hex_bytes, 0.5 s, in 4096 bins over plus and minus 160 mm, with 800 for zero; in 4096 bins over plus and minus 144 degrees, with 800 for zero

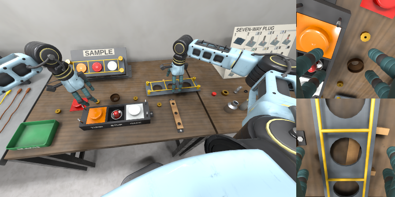R 149 465 466, 0 100 0, -13 0 99, 112, tips 19 -66 131, 19 66 131, -19 66 131, -19 -66 131. L -271 403 314, 17 98 6, -43 2 90, 62, tips 19 39 131, 19 -39 131, -19 -38 131, -19 38 131. Base. Camera 528, 0 80 59, 100 0 0

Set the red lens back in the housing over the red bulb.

800800800800800800000800800800800800800800800800800800800BEAAE8A0380A8628C071A800800800800800800800800800800800800800800800
